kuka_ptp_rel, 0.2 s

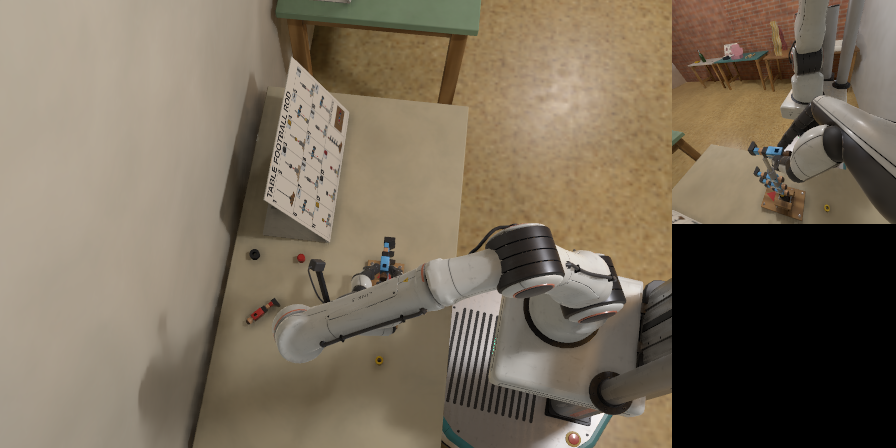R joints -25 27 94 -144 -141 92, 456 43 416, 6 -68 -73, -100 -9 0, 4, tips 21 47 176, 23 81 178, 9 64 90, -14 60 80, -31 59 72. Torso joints 589. Base. Camera 403 455 1759, 12 -34 -93, -97 -25 -4

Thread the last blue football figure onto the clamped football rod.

PTP_REL {A1 2.32, A2 -0.32, A3 1.12, A4 -2.55, A5 2.10, A6 -2.44}
GRIP(0.6)
